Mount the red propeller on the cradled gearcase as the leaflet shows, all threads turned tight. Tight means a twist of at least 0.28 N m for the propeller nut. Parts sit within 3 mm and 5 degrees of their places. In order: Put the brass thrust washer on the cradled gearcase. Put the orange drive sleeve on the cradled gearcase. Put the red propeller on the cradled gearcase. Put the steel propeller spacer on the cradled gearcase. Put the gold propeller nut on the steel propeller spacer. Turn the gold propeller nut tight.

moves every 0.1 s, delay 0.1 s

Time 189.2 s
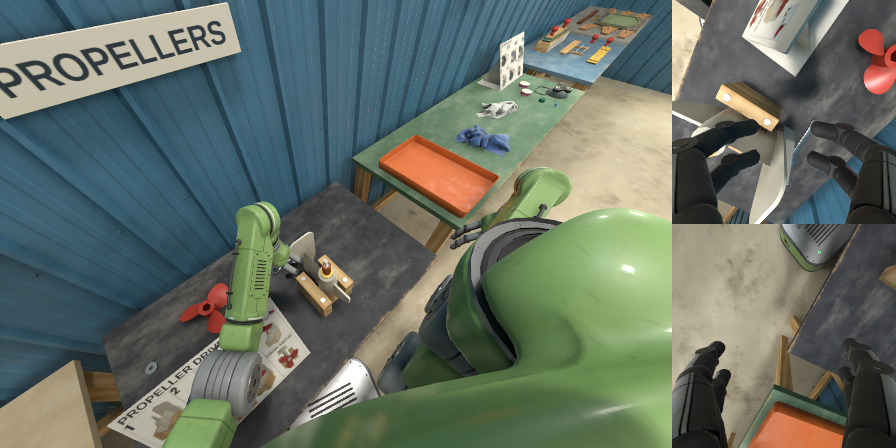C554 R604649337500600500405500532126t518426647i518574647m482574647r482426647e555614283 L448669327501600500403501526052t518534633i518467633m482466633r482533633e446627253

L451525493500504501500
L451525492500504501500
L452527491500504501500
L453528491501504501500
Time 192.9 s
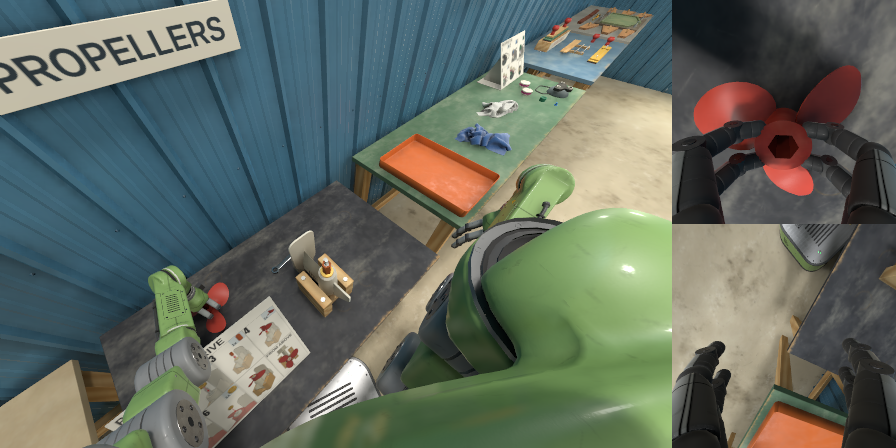C554 R604647336500600500405500532126t518426647i518574647m482574647r482426647e556612283 L375722315500600500410500544033t518524632i518475632m482475632r482524631e419632257

Lt500488494i500516491m500516491r500486492
Lt500485492i500522488m500522488r500480488
Lr500480489
Lm500522489
L500495499
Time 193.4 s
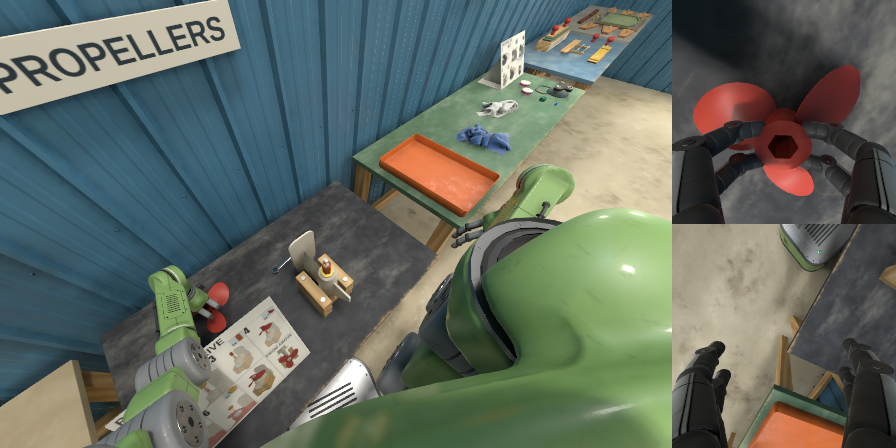C554 R604647336500600500405500532126t518426647i518574647m482574647r482426647e556612283 L375722315500600500410500544033t518524631i518475631m482475631r482524630e419632257

L500486499
L505476501
L514468504500501501500
L524463505500503500500
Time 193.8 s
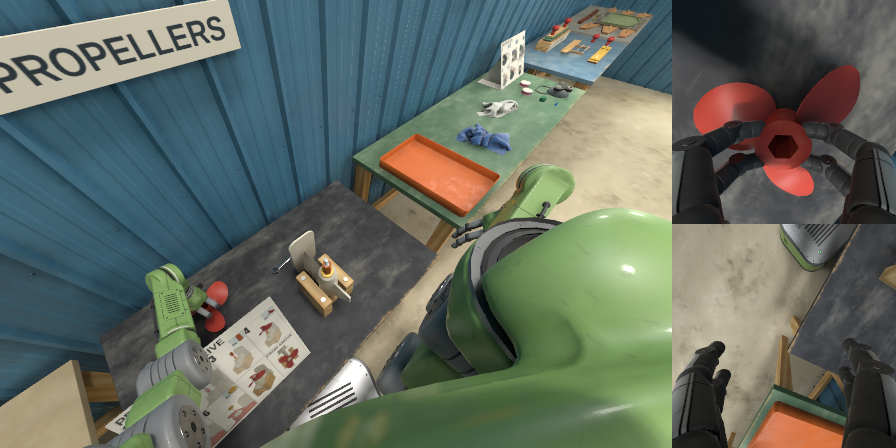C554 R604647336500600500405500532126t518426647i518574647m482574647r482426647e556612283 L377716315500600500410500544033t519524631i518475631m482475631r482524630e423633254

L531458508500504500500
L535457509500504500500
L537457510500503500500
L536458509500503499500
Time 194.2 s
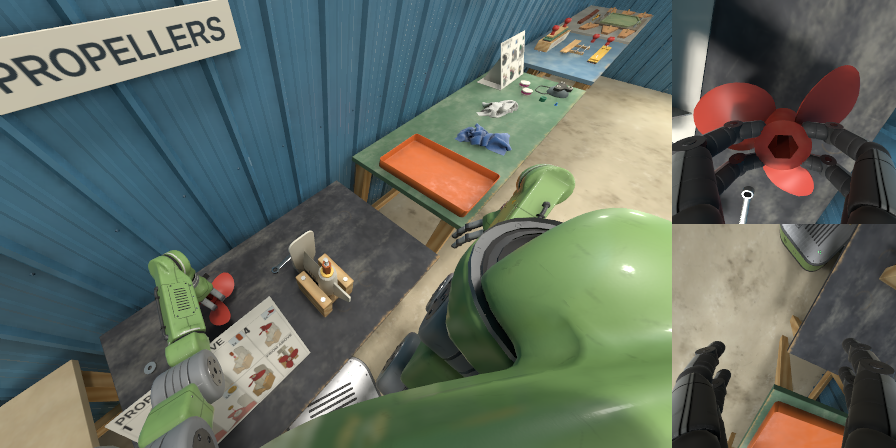C554 R604647336500600500405500532126t518426647i518574647m482574647r482426647e556612283 L389700318499600500413499549033t519524631i518475631m482475631r482524630e430634251

L535457510499504499500
L535456510499504499500
L535456510500504499500
L535456509500504500500
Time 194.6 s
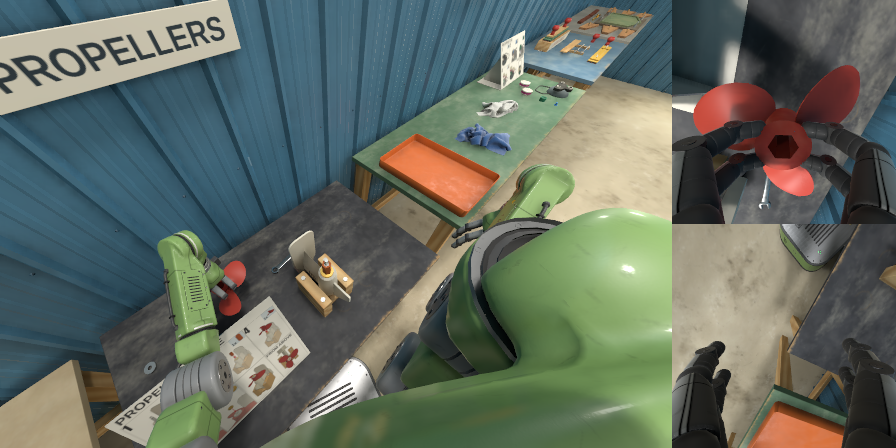C554 R604647336500600500405500532126t518426647i518574647m482574647r482426647e556612283 L404682323500600500415500553033t519524631i518475631m482475631r482524630e434630252

L535456509500504500500
L536456508500503499500
L537457508500503499500
L539459506499504499500
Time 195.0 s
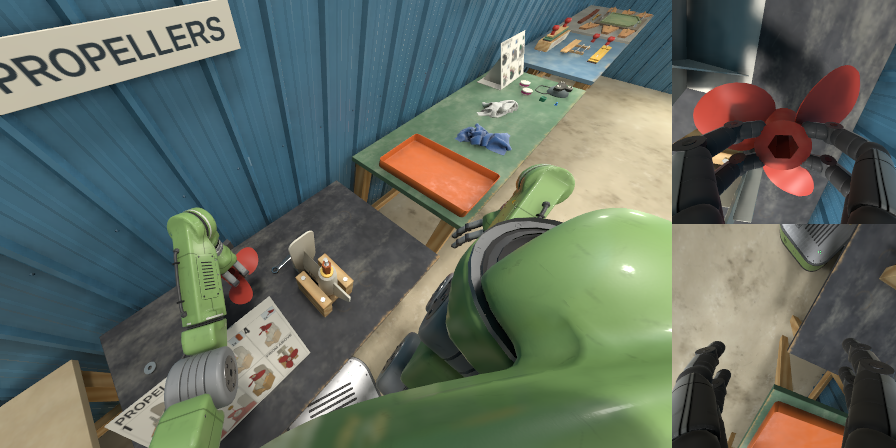C554 R604647336500600500405500532126t518426647i518574647m482574647r482426647e556612283 L419665326500600501418499557033t519524631i518475631m482475631r482524630e438623255

L541461505499504500500
L544465503500504500500
L547469501500505499500
L550475500500505499500
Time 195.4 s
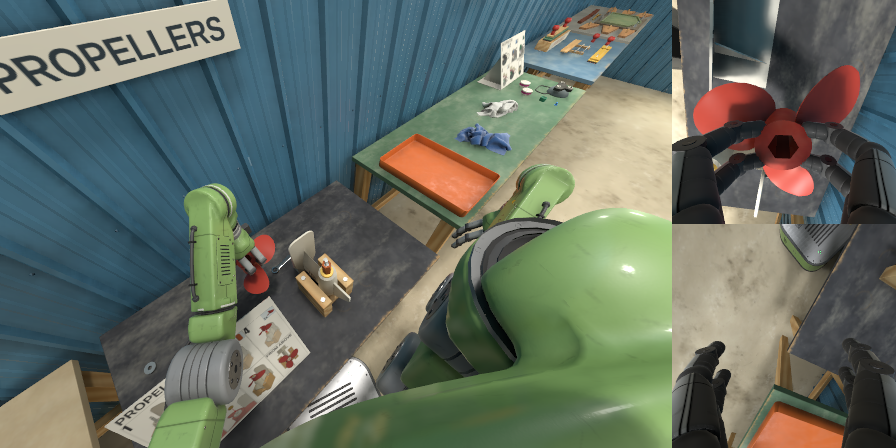C554 R604647336500600500405500532126t518426647i518574647m482574647r482426647e556612283 L434651328499600500421499561033t519524631i518475631m482475631r482524630e442616256

L552481500500504500500
L553488499500504500500
L554493500500504499500
L554498501500504499500
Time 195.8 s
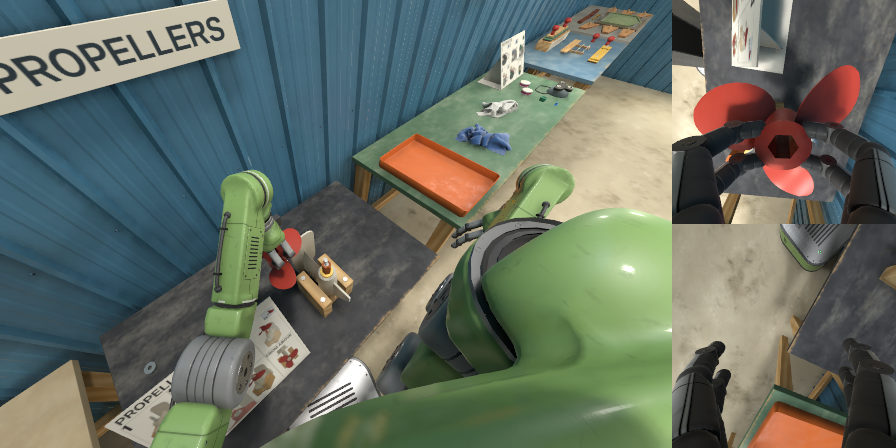C554 R604647336500600500405500532126t518426647i518574647m482574647r482426647e555612283 L458644329499600500425499566033t519524631i518475631m482475631r482524630e451609258

L553502502500504499500
L550505502500504499500
L543507503500504499500
L533507503
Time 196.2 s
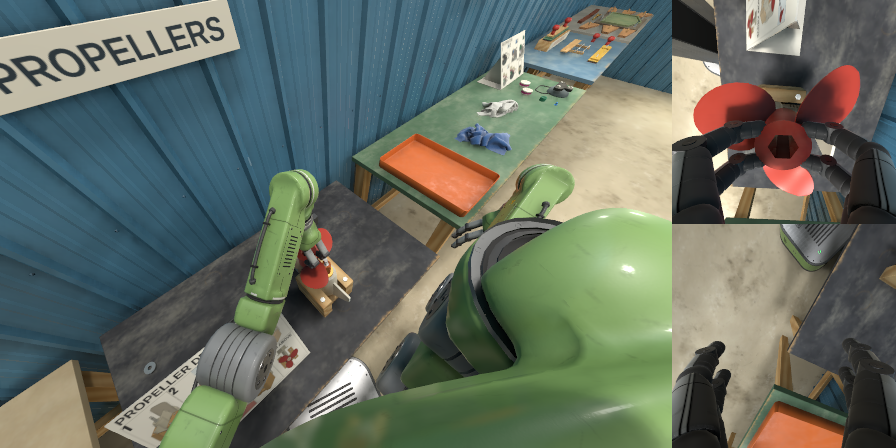C554 R604647336500600500405500532126t518426647i518574647m482574647r482426647e555612283 L480645330499600499429500570033t519524631i518475631m482475631r482524630e459611262

L522505502501502499500
L512502501
hold
hold
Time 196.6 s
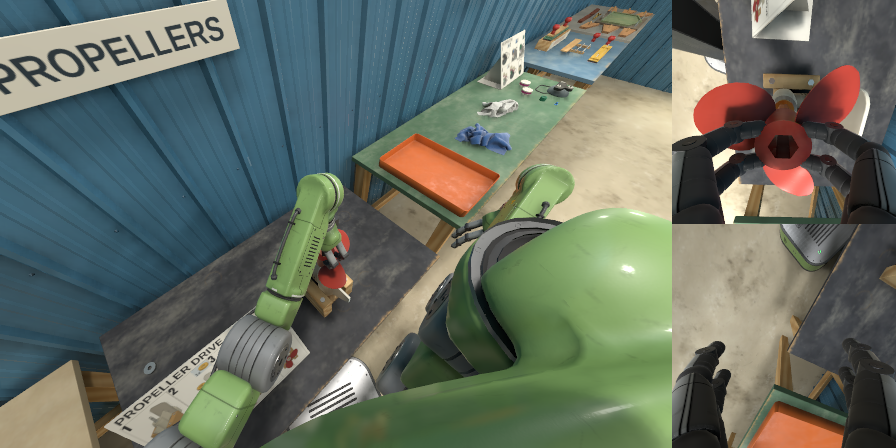C554 R603647336500600500405500532126t518426647i518574647m482574647r482426647e555612283 L489648331500600500431500572033t519524631i518475631m482475631r482524630e462612264

hold
hold
hold
hold
hold
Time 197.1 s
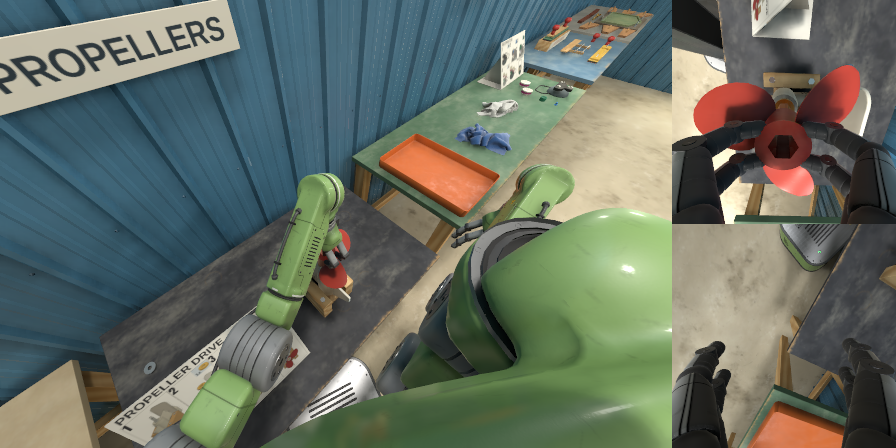C554 R603647336500600500405500532126t518426647i518574647m482574647r482426647e555612283 L489648331500600500431500572033t519524631i518475631m482475631r482524630e462613264

L499499499500499500500
L499502499500497500500
L500503499500496500500
L500504498500496500500
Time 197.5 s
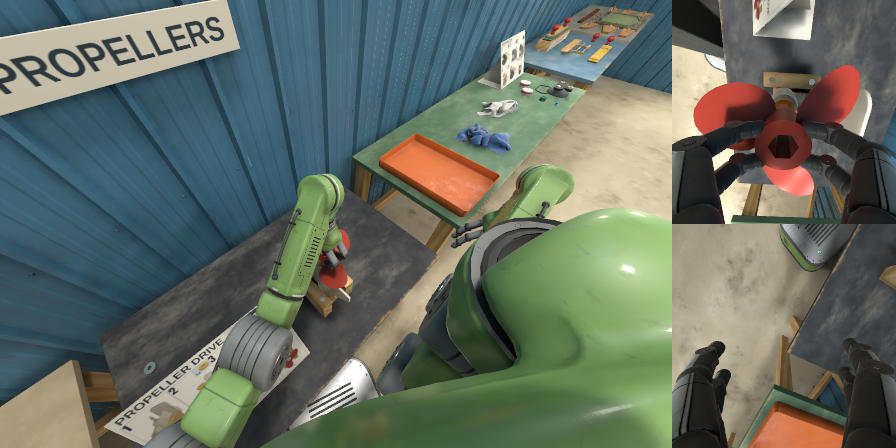C554 R603647336500600500405500532126t518426647i518574647m482574647r482426647e555612283 L489649331500600500428500570033t519524631i518475631m482475631r482524630e462614264

L500504499500496500500e500502500
L500504499501495500500e500501500
L499504499501496500500e499501500
L499504498e499501500
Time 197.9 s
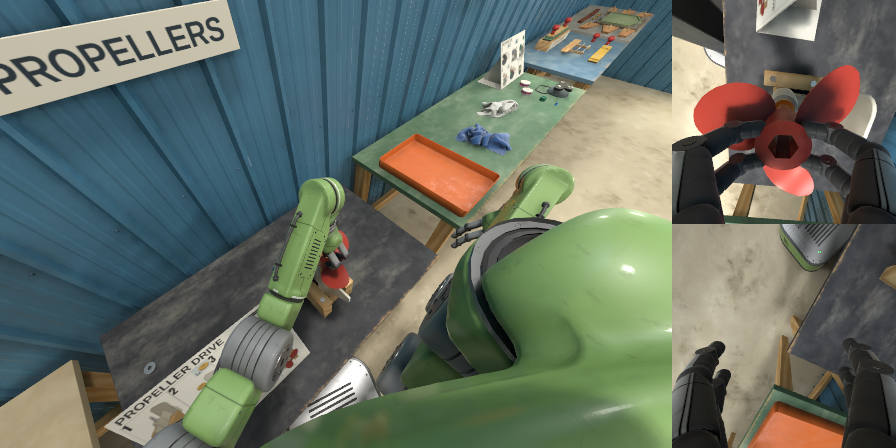C554 R603647336500600500405500532126t518426647i518574647m482574647r482426647e555613283 L489652332500600500424500565033t519524631i518475631m482475631r482524630e462615264

L499503498t500485491i500521489e499500500
L500503498e500499500
L500504498e500499500
L500504498e500500500
